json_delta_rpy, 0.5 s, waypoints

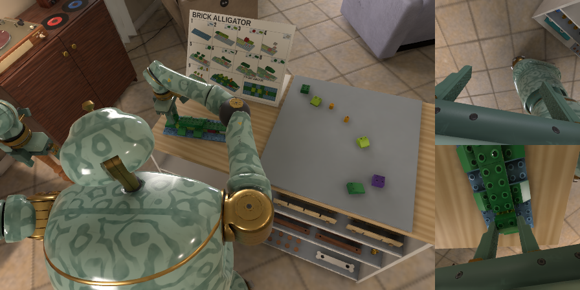R 615 44 58, 0 0 -100, -98 18 0, 30. L 335 354 196, 0 0 -100, 0 -100 0, 110. Base. Camera -65 -246 857, 56 12 -82, 5 -99 -11

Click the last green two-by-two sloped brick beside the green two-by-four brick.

{"right": {"position": {"x": -0.5, "y": -6.3, "z": -8.6}, "grip": 0.00}, "left": {"position": {"x": -0.1, "y": 0.0, "z": 0.0}}}
